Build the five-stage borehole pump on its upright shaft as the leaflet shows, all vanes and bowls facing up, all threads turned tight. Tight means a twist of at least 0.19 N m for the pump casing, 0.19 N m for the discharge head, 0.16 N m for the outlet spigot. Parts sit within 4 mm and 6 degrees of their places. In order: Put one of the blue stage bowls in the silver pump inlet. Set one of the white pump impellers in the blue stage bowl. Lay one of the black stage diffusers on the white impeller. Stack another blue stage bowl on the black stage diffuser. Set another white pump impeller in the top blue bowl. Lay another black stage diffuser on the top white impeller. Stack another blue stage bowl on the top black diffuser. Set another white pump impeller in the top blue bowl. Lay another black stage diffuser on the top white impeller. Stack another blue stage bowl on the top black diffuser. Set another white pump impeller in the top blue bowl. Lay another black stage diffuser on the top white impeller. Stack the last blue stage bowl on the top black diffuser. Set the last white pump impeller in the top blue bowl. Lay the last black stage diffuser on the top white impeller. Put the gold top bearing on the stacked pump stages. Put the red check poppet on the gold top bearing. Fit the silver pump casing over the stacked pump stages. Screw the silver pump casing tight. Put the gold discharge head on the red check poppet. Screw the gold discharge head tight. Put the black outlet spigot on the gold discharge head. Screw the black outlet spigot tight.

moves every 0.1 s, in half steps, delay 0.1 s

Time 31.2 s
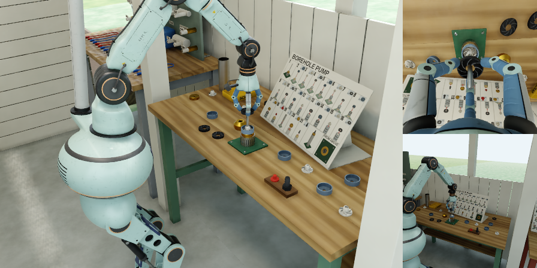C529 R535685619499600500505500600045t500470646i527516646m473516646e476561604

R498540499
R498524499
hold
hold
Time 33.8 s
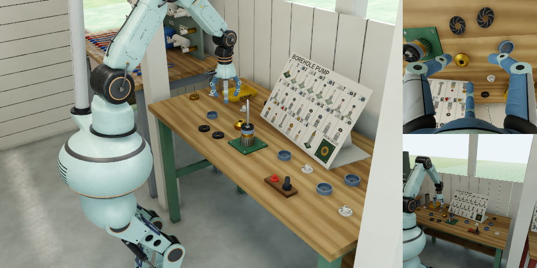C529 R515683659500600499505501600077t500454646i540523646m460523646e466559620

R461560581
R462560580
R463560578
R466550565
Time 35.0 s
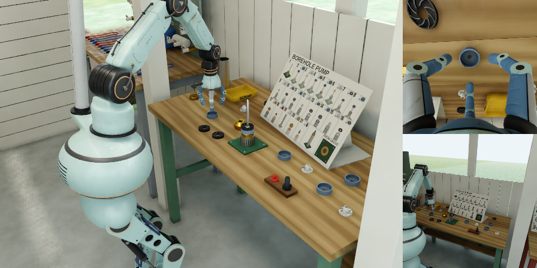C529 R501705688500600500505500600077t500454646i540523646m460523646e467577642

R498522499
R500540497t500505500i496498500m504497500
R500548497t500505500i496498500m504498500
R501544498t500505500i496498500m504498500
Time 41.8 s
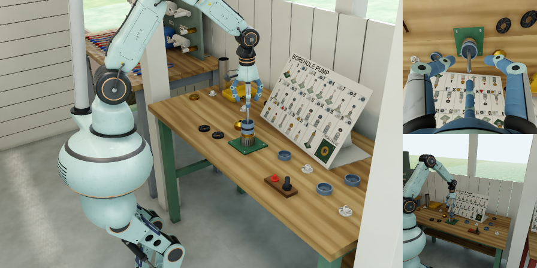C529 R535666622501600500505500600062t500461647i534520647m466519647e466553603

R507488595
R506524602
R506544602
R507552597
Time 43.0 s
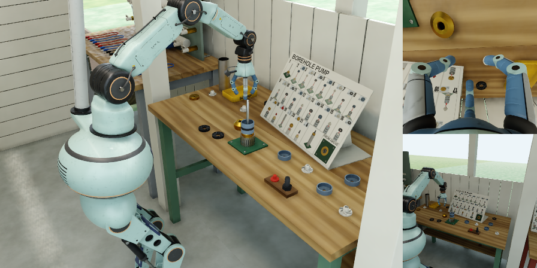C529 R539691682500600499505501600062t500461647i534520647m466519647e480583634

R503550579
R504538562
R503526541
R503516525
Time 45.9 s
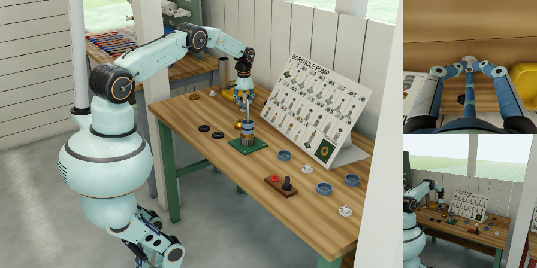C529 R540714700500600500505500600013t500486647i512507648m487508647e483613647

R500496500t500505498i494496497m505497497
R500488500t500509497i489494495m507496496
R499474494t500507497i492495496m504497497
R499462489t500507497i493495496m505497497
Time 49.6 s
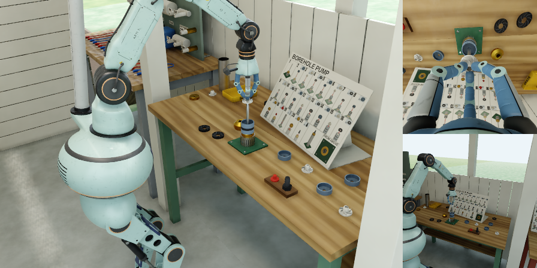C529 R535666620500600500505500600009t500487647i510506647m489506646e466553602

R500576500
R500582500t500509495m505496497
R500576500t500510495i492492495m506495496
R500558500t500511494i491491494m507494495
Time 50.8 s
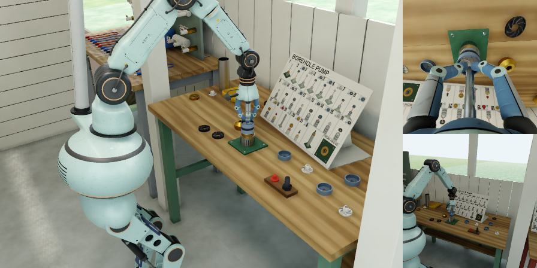C529 R535690620500600500504500600009t500487646i510505647m489506646e478563605

R500496500t500502499i498498499m501499499
R500492500t500499500i501500500m499501500
R500484500t500497500i503501500m497502500
R500474500t500495500i505502500m496503500
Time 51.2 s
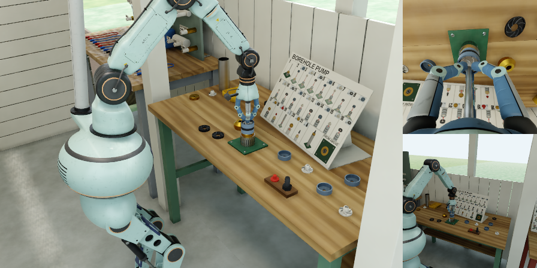C529 R535690620500600500504500600011t500486647i511506647m488507646e477563605

R500456500t500484500i515509500m486508501
R500438500500498500500t500474500i524515500m477513501
R497420500500496500500t500474500i525515500m476514501
R492408504500496500500m483510500
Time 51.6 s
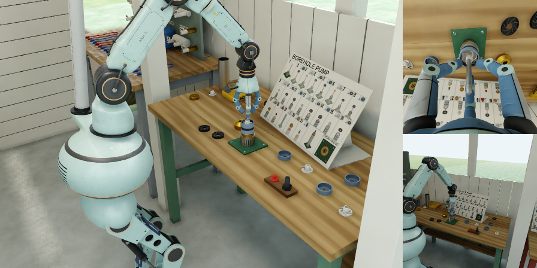C529 R535680620500600500504500600040t500470647i524513647m476514647e473558604

R472420519499496502500
R453446534499496502500i503502500
R441494545500496500500i501501500
R440540544502496501500
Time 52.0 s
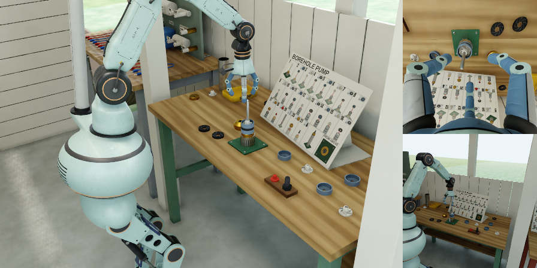C529 R529664623501600500501500600077t500454647i540523647m460523647e462550602

R446570539500496503500
R457580532499496502500
R462586529500496500500
R463590527502496501500
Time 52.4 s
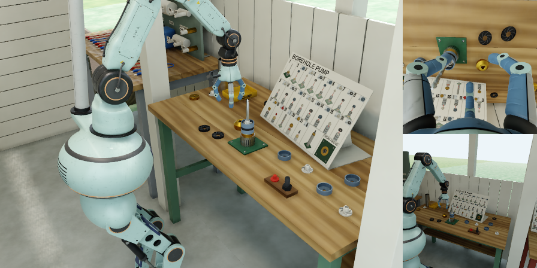C529 R518676632500600499498501600077t500454647i541523647m459524647e462552607

R464588525503496500500
R466586524501496498500
R471576520500496500500
R479560517500496500500
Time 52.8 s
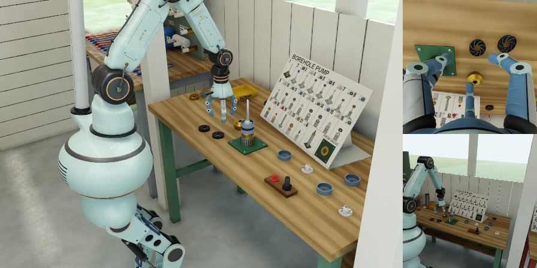C529 R510696637500600500495500600078t500453647i541523647m459524647e469559615

R486540512
R489522507500498500500
R493510502
R497504500
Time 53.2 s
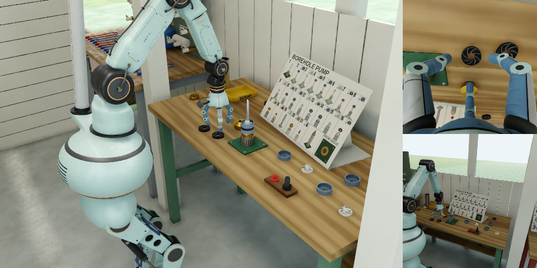C529 R506705640500600499493501600078t500453647i541523647m459524647e473565620

hold
hold
R500522500t500505500i496497500m504497500
R500544500
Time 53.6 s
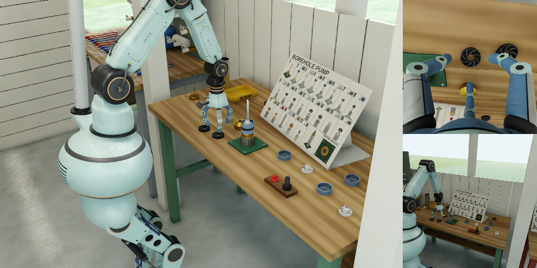C529 R506706640500600500492500600077t500454647i541523647m459524647e473565620

R499550502t500505500i496497500m504497500
R499544502t500506500i495498500m505497500
R500532500t500506500i495498500m505498500
R500518500t500506500i495498500m505498500
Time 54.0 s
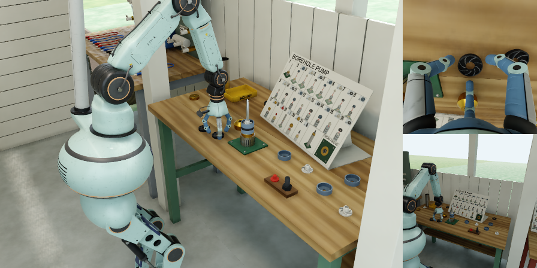C529 R506717641500600499492501600062t500462647i535520647m465520647e479573624

R500508500t500506500i495497500m505497500
Rt500506500
R498506499500500500500t500506500m505498500
Rt500506500i495497500m506498500
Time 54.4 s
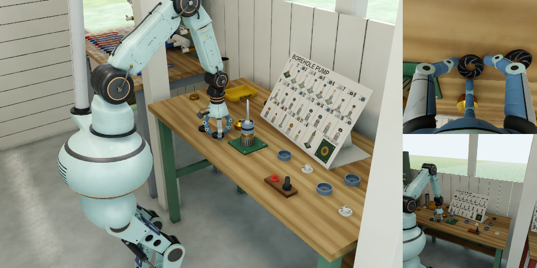C529 R506717641500600500492500600055t500468647i532518647m467518647e479573624

Rt500506500i495497500m505498500
Ri491494500m505497500
Rt500502499i499499499m501499499
Rt500505498i495497498m506496498
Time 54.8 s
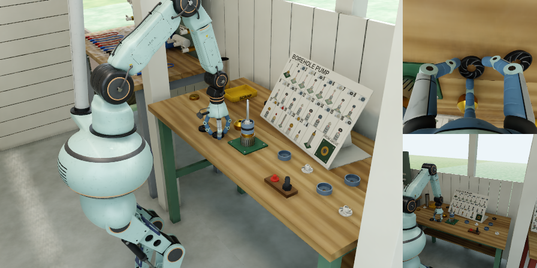C529 R506717641500600500492500600048t500471648i529517647m471517647e479573624

Rt500509496i490495496m511494496
Rt500512496i486492495m514492495
R500504500
R500502500m513493496
R500500500
R500494500
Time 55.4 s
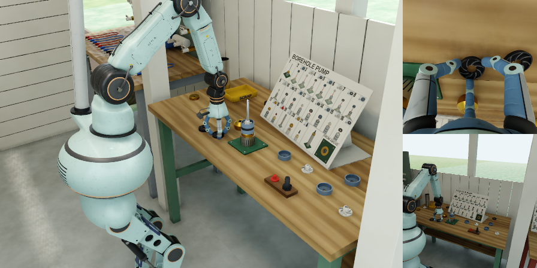C529 R506717641500600500492500600046t500473646i529517646m472516646e479573624

R500486500
R501476498
R505458497
R512438492
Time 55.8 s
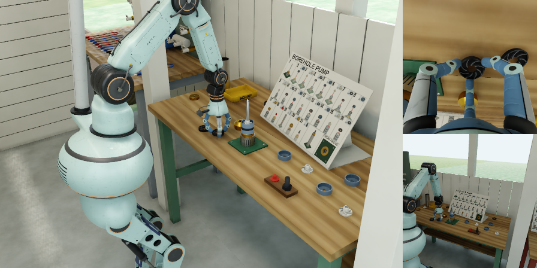C529 R506713640500600500492500600046t500473646i528517646m472516646e478571623

R521416483
R530402478
R536398475
R537396473
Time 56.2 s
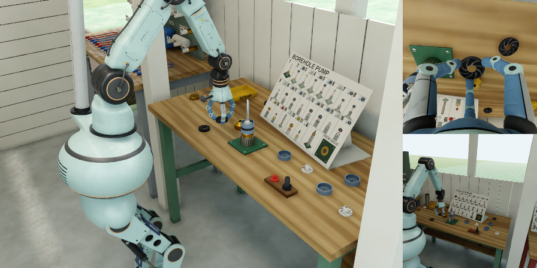C529 R511695637500600500492500600046t500473646i528517646m472516646e470560615

R539400470t500510497m514494496
R546402468
R554414461
R564424454
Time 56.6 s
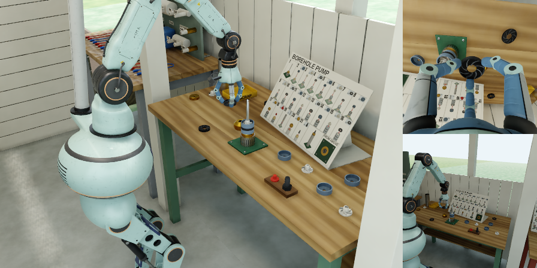C529 R520673630500600500492500600046t500473646i529517646m472517646e462552606

R563448456
R553474463
R540490473
R524498483
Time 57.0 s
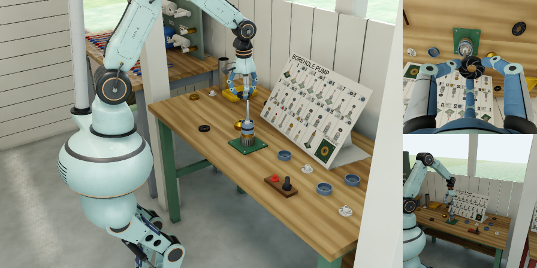C529 R533664621500600500493500600046t500473647i529517646m472517646e463551602

R512500492
hold
hold
hold
hold
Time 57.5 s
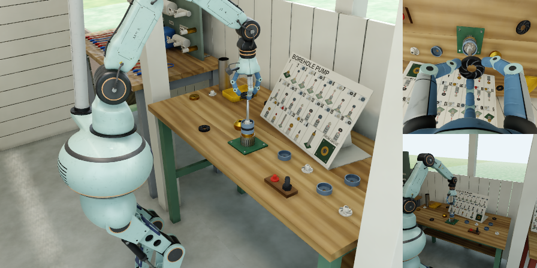C529 R535663619500600500492500600046t500473647i529517646m472517646e465552601

R500504497i487493496
R499506494
R501506493
R501504496
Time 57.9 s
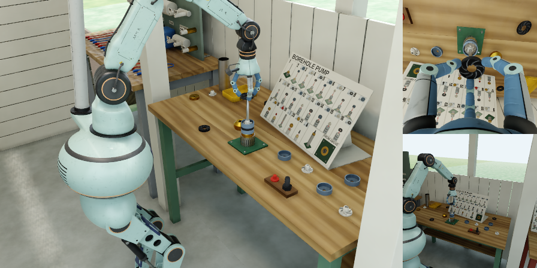C529 R535664619500600500492500600046t500473646i529517646m472517646e465552601

R500508500500498500500
R500514500
R500518500
R500522500
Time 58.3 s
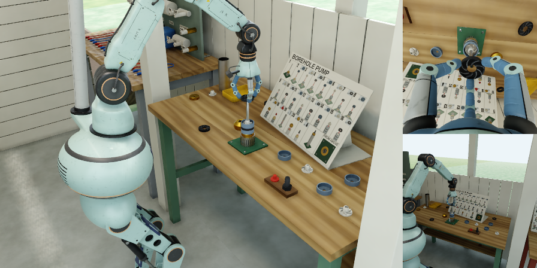C529 R535666618500600500492500600046t500473646i529517646m472517646e466553601

R500534500
R500552500
R500576500
R502592501
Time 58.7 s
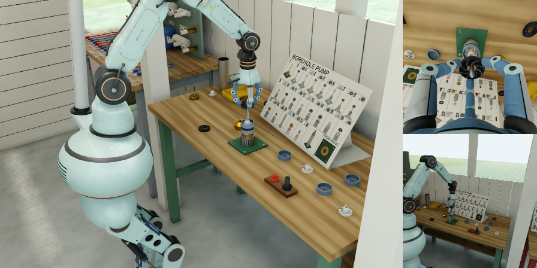C529 R535676618500600500492500600046t500473646i529517646m472517646e470556602

R500572500
R500544500
R500524500
R500514500
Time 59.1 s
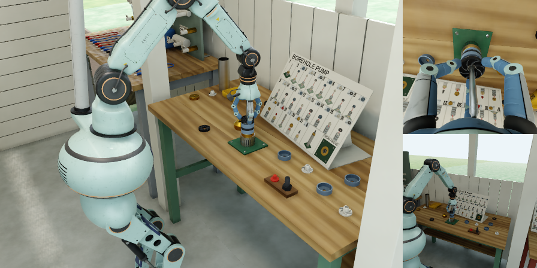C529 R535690618500600500492500600046t500473646i529517646m472517646e478563605

R500504500
Ri486494496
hold
hold
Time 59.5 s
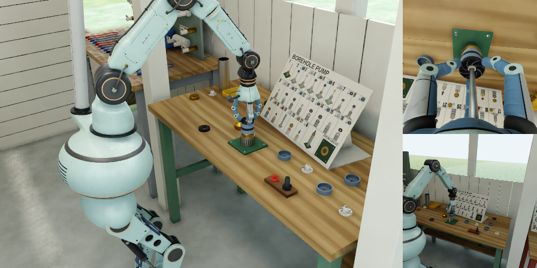C529 R535691618500600500492500600046t500473646i529518646m472517646e478563605

R500498500t500504498i493496498m507496498
R500494500t500499500i500499500m501500500
R500484500t500498500i502501500m498501500
R500472500t500496500i504502500m497502500
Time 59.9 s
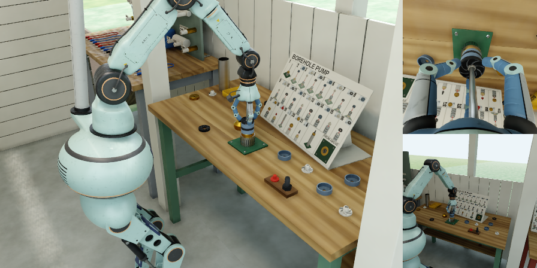C529 R535690618500600500492500600048t500472647i530518646m471517647e478563605

R500454500t500487500i509505500m491505500
R500436500t500482500i513507500m487507500
R501416498t500486500i508504500m491504500
R505408494i503501500m496502500
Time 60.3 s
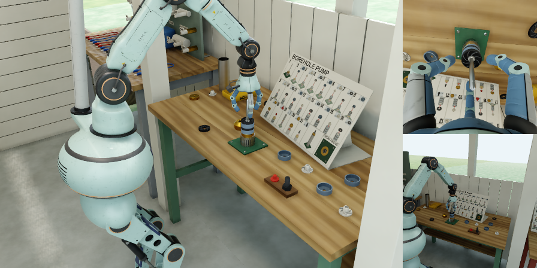C529 R535678618500600500492500600072t500457647i539523647m462523647e473558603

R526418477
R549448460
R564496451
R565542450
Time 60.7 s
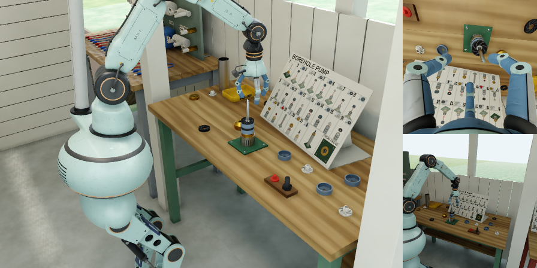C529 R542664612500600500492500600077t500454647i540523647m460523647e468554600

R560570453
R554580458
R547584460
R545586462
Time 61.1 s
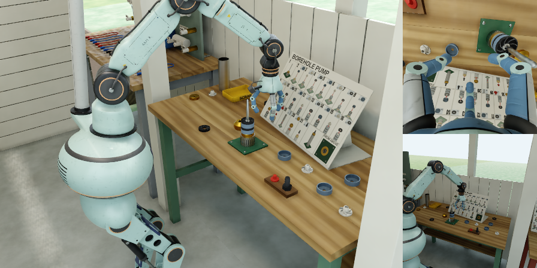C529 R556681602499600500492500600077t500454647i540523647m460523647e485568596

R544588464
R542586467
R535574472
R529560477
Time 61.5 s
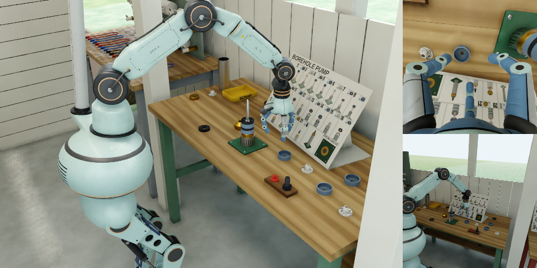C529 R564697595499600500492500600077t500454647i540523647m460523647e494579594

R520538485
R512524492
R504510498
R500504500
